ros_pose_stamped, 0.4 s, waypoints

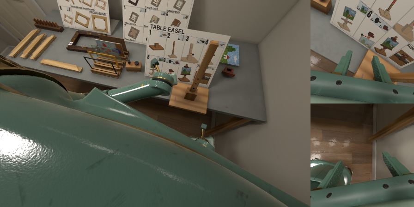R 297 -145 763, 46 -10 -88, 46 -82 33, 92. L 425 166 959, 63 19 -75, 53 -81 24, 47. Base. Head 30 66. Camera 81 30 1481, 35 20 -91, 50 -87 0
right_pose: {position: {x: 0.2973, y: -0.1452, z: 0.7633}, orientation: {x: 0.930, y: 0.274, z: 0.215, w: 0.115}}
right_gripper: {position: 0.0922}
left_pose: {position: {x: 0.4255, y: 0.1664, z: 0.9590}, orientation: {x: 0.885, y: 0.306, z: 0.350, w: 0.013}}
left_gripper: {position: 0.0471}
base: {forward: 0.0000, left: 0.0000, turn_left: 0.000}
head: {pan: 0.519, tilt: 1.155}

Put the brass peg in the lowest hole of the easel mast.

right_pose: {position: {x: 0.2973, y: -0.1453, z: 0.7633}, orientation: {x: 0.930, y: 0.274, z: 0.215, w: 0.115}}
left_pose: {position: {x: 0.4475, y: 0.2782, z: 0.9566}, orientation: {x: 0.847, y: 0.491, z: 0.200, w: 0.036}}
left_gripper: {position: 0.0421}
